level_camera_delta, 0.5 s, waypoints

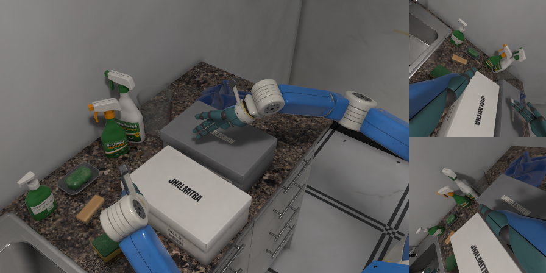R -18 817 860, -78 36 -52, -18 66 73, 28, tips 55 104 74, 26 140 101, 4 153 102. L -113 806 696, 61 24 76, 66 -68 -31, 27, tips 57 -104 74, 26 -140 102, 4 -153 102. Base. Camera 1972, 0 69 73, 100 0 0

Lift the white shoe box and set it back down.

R476511489493500496501t500500500i501503496m500500500 L489517527498503491501t501500500i500497496m500500500 B500500500
